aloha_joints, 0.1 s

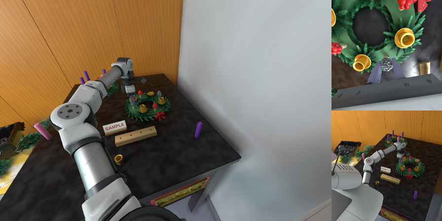R joints -30 106 91 61 76 97 56, 879 -16 76, 1 1 -100, -100 -4 -1, 29. Torso joints 666. Base. Head -18 38. Camera 252 -27 470, 75 -25 -62, -31 -95 0
[-0.522, 1.851, 1.581, 1.065, 1.326, 1.695, 0.973, 0.26, 0.666, 0.000, 0.000, 0.000, -0.318, 0.665]

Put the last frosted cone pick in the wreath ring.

[-0.527, 1.839, 1.587, 1.079, 1.333, 1.681, 0.968, 0.23, 0.666, 0.000, 0.000, 0.000, -0.318, 0.665]
